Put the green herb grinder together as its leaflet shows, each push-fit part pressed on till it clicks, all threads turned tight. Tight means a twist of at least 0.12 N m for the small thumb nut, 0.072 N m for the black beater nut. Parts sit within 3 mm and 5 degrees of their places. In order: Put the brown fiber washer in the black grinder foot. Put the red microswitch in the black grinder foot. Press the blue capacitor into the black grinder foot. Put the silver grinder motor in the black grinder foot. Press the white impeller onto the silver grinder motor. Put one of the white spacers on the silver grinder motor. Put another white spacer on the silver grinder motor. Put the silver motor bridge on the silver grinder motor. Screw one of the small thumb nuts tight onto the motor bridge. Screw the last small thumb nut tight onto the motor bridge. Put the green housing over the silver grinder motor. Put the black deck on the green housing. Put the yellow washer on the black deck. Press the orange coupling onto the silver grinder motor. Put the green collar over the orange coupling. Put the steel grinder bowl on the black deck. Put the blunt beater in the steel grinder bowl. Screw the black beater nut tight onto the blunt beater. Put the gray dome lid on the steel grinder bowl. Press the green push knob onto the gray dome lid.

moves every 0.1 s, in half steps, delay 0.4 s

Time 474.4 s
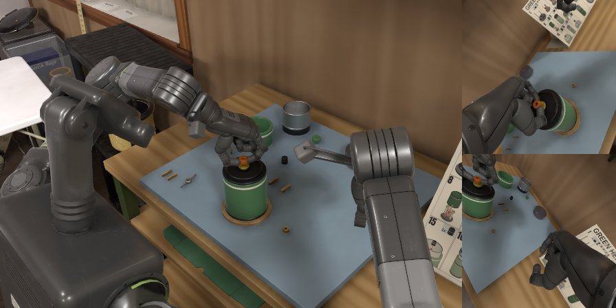C536 R544637398499600500534501594016t517525606i517569608m506544574r490540566l479539559e535627307 L495648449506600504402507482005t518468606i518441607m507455563r490457556l478458551e419622502

Lr500501502l500500502
hold
hold
hold
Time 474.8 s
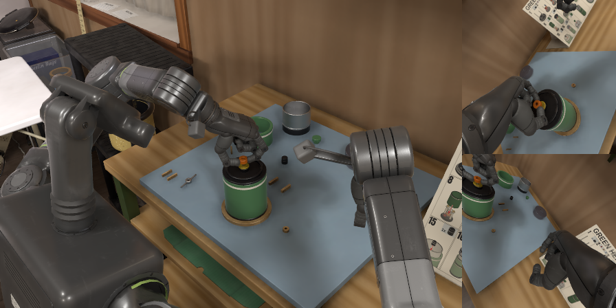C536 R544637398499600500534501594016t517525606i517569608m506544574r490540566l479539559e535627307 L495648449506600504402507482005t518468606i518440607m507456565r490458558l479459553e419622502

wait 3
L498500502498500502500
L498500502494500504500
L498500502490500508500
L498500502490500508500
L498500500490500508500
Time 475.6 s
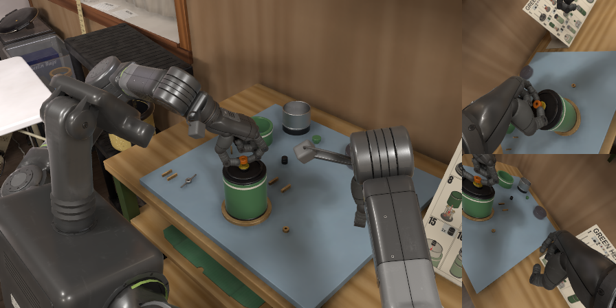C536 R544637398499600500534501594016t517525606i517569608m506544574r490540566l479539559e535627307 L496648449506600504402507482005t518468606i518440607m507456566r490458559l478459554e420622502

L498500500490500508500
L498500500490500510500
L498500502492500508500
L496500502494500506500
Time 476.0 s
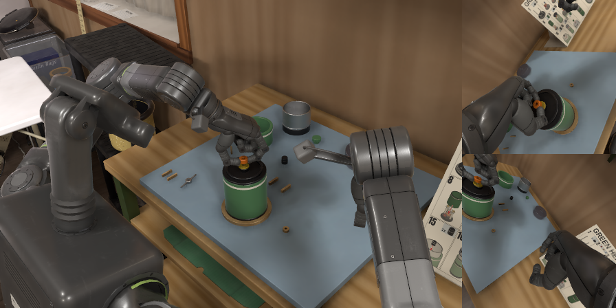C536 R544637398499600500534501594016t517525606i517569608m506544574r490540566l479539559e535627307 L496648449502600497402501481005t518468606i518440607m507456566r490458559l478459554e420624502

L496500500
L496502500t499498500
Lt499497499i500503499r500500499l501500499
Li500504499m500499499r500499498
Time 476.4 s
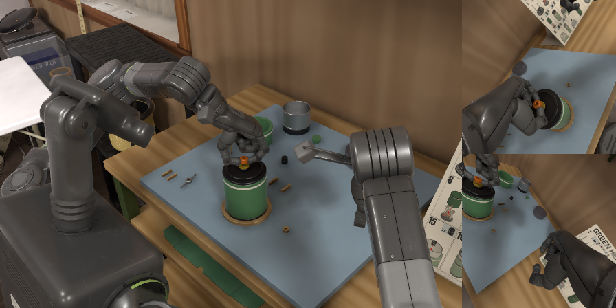C536 R544637398499600500534501594016t517525606i517569608m506544574r490540566l479539559e535627307 L496648449496600491402495482005t518468606i518440607m507456566r490458559l478459554e420625502

Lt500497498i501505499m500499498l500500498
Lt500496498m500499498r500499498
Li501506498m500500498l500499499
hold
